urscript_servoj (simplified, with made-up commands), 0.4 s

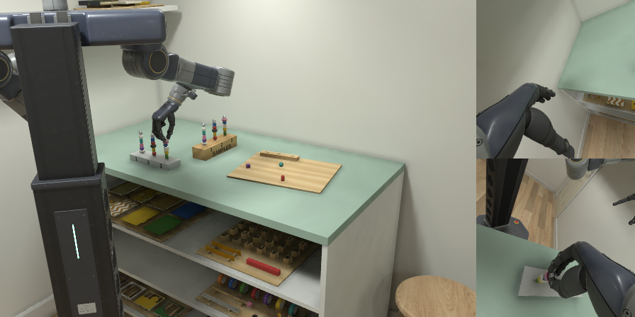R joints 50 69 -90 62 108 -87 -103, 475 -249 122, 0 0 -100, -39 92 0, 6, tips 12 36 124, 23 56 125, 6 58 125, -10 43 55, -22 41 51. L joints -44 40 52 112 -24 -98 -24, 495 182 246, 0 0 -100, -100 0 0, 96, tips 15 12 123, 21 -106 124, 4 -106 125, -13 -107 122, -28 -104 102. Torso joints 662. Base. Camera -1255 -245 683, 92 -15 -36, -17 -98 -2
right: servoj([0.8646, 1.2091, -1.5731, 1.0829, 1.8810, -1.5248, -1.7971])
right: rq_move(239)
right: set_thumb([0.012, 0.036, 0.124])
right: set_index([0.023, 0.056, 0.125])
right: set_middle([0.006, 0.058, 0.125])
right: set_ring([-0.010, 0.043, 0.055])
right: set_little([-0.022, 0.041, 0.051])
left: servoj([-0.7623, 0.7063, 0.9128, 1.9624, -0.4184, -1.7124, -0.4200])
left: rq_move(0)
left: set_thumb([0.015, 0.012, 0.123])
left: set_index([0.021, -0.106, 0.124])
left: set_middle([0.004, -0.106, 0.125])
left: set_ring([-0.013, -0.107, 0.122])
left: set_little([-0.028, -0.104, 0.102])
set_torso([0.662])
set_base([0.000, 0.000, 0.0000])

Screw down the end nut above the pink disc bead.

right: servoj([0.9454, 1.1958, -1.5866, 1.1683, 1.8786, -1.4114, -1.6253])
right: rq_move(255)
right: set_thumb([0.018, 0.047, 0.121])
right: set_index([0.023, 0.050, 0.122])
right: set_middle([0.006, 0.051, 0.123])
right: set_ring([-0.010, 0.044, 0.055])
right: set_little([-0.021, 0.041, 0.051])
left: servoj([-0.7606, 0.7082, 0.9117, 1.9594, -0.4197, -1.7116, -0.4203])
set_base([0.000, 0.000, 0.0004])
